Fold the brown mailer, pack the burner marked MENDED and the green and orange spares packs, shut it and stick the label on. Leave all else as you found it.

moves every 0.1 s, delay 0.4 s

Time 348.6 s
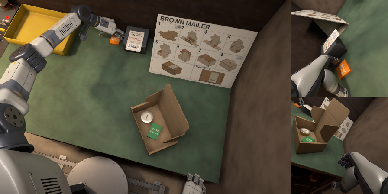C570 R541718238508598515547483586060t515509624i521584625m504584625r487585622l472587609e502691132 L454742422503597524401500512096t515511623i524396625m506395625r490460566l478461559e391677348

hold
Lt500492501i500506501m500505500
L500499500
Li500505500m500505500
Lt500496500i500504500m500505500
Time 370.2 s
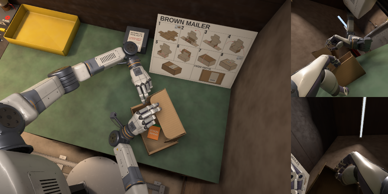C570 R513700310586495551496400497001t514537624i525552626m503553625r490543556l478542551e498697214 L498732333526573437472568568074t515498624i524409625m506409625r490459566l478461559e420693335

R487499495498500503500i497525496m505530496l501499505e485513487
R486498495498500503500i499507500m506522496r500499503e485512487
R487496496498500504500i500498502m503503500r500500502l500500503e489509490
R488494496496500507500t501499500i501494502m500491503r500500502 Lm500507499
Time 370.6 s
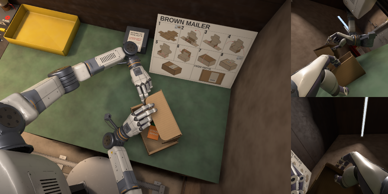C570 R507700308586500551501400500028t515526624i525568626m503568625r490541557l478541552e494702209 L498732333526573437472568567074t515498624i524409625m506409625r490459566l478461559e420693335

R491491497494500510500m498488503l500500502
R493488497492500513500m499492501r500500502e498503493
R494486498491500516500r500500502e499501496
R495485499490500517500m500499500e496502499
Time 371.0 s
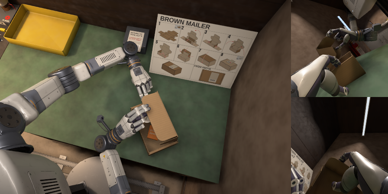C570 R501699306586506551506400503070t514509624i524589624m508598622r490540563l479539557e488707204 L498732333526573437472568567074t515498624i524409625m506408625r490459566l478461559e420693335

R496485499490500517500l501500501e499500504
R496485499490500517500e507494510 Li500507500
R496485499491500517500e513488516
R501485501491500517500e517484520 Lm500507500
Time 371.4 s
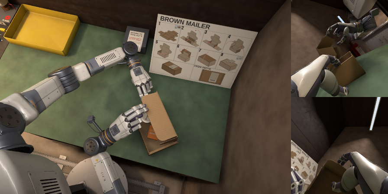C570 R498695304583528549524404514062t515508624i524585625m506586625r490540565l478539559e487708201 L498732333526573437472568568074t515498624i524408625m507408625r490459566l478461559e420693335

R506485504490500517500e519481523
R511484507490500517500e521477524
R514484508490500517500e522474524
R516483508490500518500e522471523
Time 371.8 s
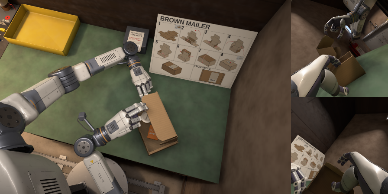C570 R495690303572554543547416527062t515508624i524585625m506586625r490540566l479539560e489706205 L498732333526573437472568568074t515498624i524409625m507408625r490459566l478461559e420693335

R516484508490500518500e521470521 Li499507501
R516484509490500517500e521469520 Lm499508500
R518486509490499517500e520468517
R524492511491499516500e521469510
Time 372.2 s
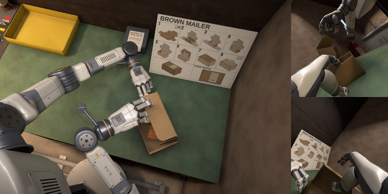C570 R498684304556576533565435538062t515508624i524585625m506586625r490540566l479539560e498697215 L498732333526573437472568568074t515498624i524409625m507408625r490459566l478461559e420693335

R531500514492500514500e522470505
R536507516492500513500e522472501
R536509516494500511500e520474499
R524506510497500507500e513483498 Lm500508501
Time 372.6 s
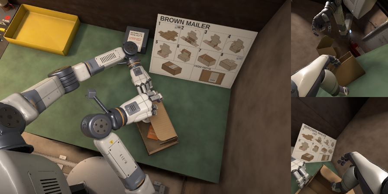C570 R504678307535591521579459546062t515508624i524585625m506586625r490540566l479539560e507684223 L498732333526573437472568568074t515498624i523408625m506408625r490459566l478461559e420693335

R510503504 Li500508501
hold
Lm500508500
hold
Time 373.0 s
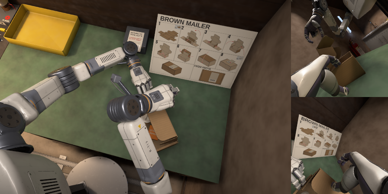C570 R517679313517598510584480550062t515508624i524585625m506586625r490540566l479539560e515671225 L498732333526573437472568568074t515498624i523408625m506408625r490459566l478461559e420693335

hold
R501502501 Lm501508499
R501502502
Li500507500
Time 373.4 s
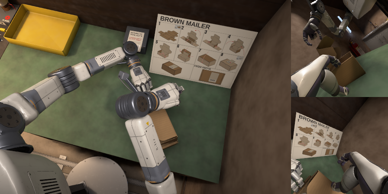C570 R520680314515598509585482550062t515508624i524585625m506586625r490540566l479539560e517670225 L498732333526573437472568567074t515498624i524409626m506409626r490459566l478461559e420693335

hold
hold
R492506498498500503500e502498500
R484511495497500505500e504496499
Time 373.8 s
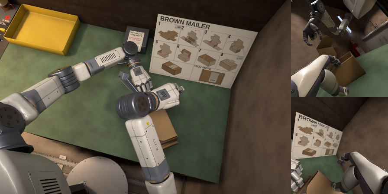C570 R520680314515598510585482550062t515508624i524585625m506586625r490540566l479539560e517670224 L498732333526573437472568567074t515498624i524409626m506409625r490459566l478461559e420693335

R485514495497500505500e505494498
R491515498497500504500e506493497 Lm500508500
R498517500497500504500e507492497
R502517502498500503500e507492496
R504516502499500502500e507492496
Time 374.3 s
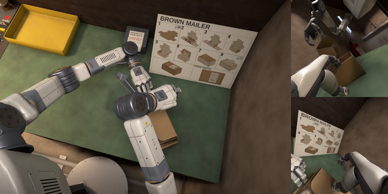C570 R516682313512599507585486550062t515508624i524585625m506586625r490540566l479539560e517669224 L498732333526573437472568567074t515498624i524409625m507409625r490459566l478461559e420693335

R504517502499500502500e507491496 Li499507501
R504517502499500502500e507491496
R504517503e506491497
R505518503499500501500e506491498
